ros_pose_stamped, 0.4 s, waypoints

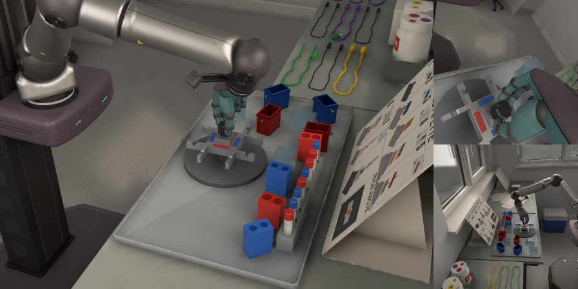R 525 -11 106, 0 0 -100, -59 80 0, 28, tips 15 25 124, 24 67 126, 6 68 126, -10 40 66, -22 39 59. Base. Camera 882 -968 778, -30 76 -58, 93 36 -1
pose: {position: {x: 0.5253, y: -0.0107, z: 0.1059}, orientation: {x: 0.313, y: -0.950, z: 0.001, w: 0.001}}
gripper: {position: 0.0281}
thumb: {thumb_x: 0.0150, thumb_y: 0.0248, thumb_z: 0.1241}
index: {index_x: 0.0240, index_y: 0.0675, index_z: 0.1259}
middle: {middle_x: 0.0059, middle_y: 0.0683, middle_z: 0.1257}
ring: {ring_x: -0.0096, ring_y: 0.0403, ring_z: 0.0658}
little: {little_x: -0.0216, little_y: 0.0392, little_z: 0.0592}
base: {forward: 0.0000, left: 0.0000, turn_left: 0.000}

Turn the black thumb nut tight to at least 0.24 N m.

pose: {position: {x: 0.5259, y: -0.0113, z: 0.1057}, orientation: {x: 0.312, y: -0.950, z: 0.001, w: 0.001}}
gripper: {position: 0.0067}
thumb: {thumb_x: 0.0193, thumb_y: 0.0629, thumb_z: 0.1080}
index: {index_x: 0.0211, index_y: 0.0461, index_z: 0.1184}
middle: {middle_x: 0.0056, middle_y: 0.0491, middle_z: 0.1171}
ring: {ring_x: -0.0096, ring_y: 0.0403, ring_z: 0.0617}
little: {little_x: -0.0206, little_y: 0.0392, little_z: 0.0562}
base: {forward: 0.0000, left: 0.0001, turn_left: 0.000}
